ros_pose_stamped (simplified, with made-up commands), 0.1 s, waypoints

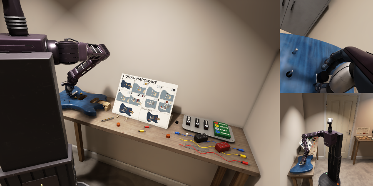R 472 -120 84, -1 -1 -100, 93 37 -1, 29, tips 13 18 104, 20 60 105, 5 61 106, -8 34 55, -18 33 50. Base. Camera -713 -203 657, 83 -35 -44, -36 -93 7
pose: {position: {x: 0.4721, y: -0.1199, z: 0.0835}, orientation: {x: 0.562, y: 0.827, z: -0.007, w: 0.001}}
gripper: {position: 0.0293}
thumb: {thumb_x: 0.0127, thumb_y: 0.0184, thumb_z: 0.1041}
index: {index_x: 0.0199, index_y: 0.0598, index_z: 0.1049}
middle: {middle_x: 0.0049, middle_y: 0.0608, middle_z: 0.1056}
ring: {ring_x: -0.0081, ring_y: 0.0337, ring_z: 0.0552}
little: {little_x: -0.0178, little_y: 0.0329, little_z: 0.0499}
base: {forward: 0.0000, left: 0.0000, turn_left: 0.000}

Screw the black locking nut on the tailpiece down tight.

pose: {position: {x: 0.4747, y: -0.1203, z: 0.0844}, orientation: {x: 0.431, y: 0.903, z: -0.002, w: 0.002}}
thumb: {thumb_x: 0.0132, thumb_y: 0.0177, thumb_z: 0.1043}
index: {index_x: 0.0199, index_y: 0.0598, index_z: 0.1048}
middle: {middle_x: 0.0049, middle_y: 0.0600, middle_z: 0.1057}
ring: {ring_x: -0.0082, ring_y: 0.0339, ring_z: 0.0553}
little: {little_x: -0.0176, little_y: 0.0329, little_z: 0.0500}
base: {forward: 0.0000, left: 0.0002, turn_left: 0.000}
